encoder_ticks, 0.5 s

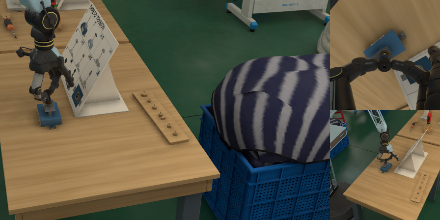R joints -14 39 3 120 -4 20 -24, 592 158 91, 1 1 -100, 72 69 1, 23, tips 0 -25 158, 30 99 175, 0 21 161, -30 104 172. Torso joints 562. Camera 251 -1349 952, 40 76 -51, 90 -43 6
1890,2493,2081,3414,2001,2281,1775,23,0,-25,158,30,99,175,0,21,161,-30,104,172,562

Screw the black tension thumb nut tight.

1920,2495,2118,3413,1928,2286,1669,35,0,-31,158,30,111,168,0,28,160,-30,115,165,562
